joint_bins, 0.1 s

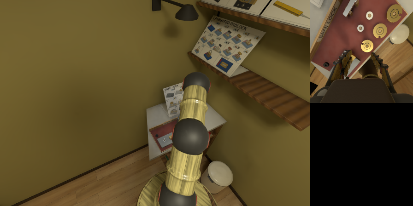R joints 65 37 34 86 1 23 7, 273 -512 93, 1 0 -100, -96 -30 -1, 67. Torso joints 410. Base. Camera 27 121 1084, 45 -54 -71, -77 -64 0

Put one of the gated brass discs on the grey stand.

131 133 127 123 129 129 100 133 128 128 128 128
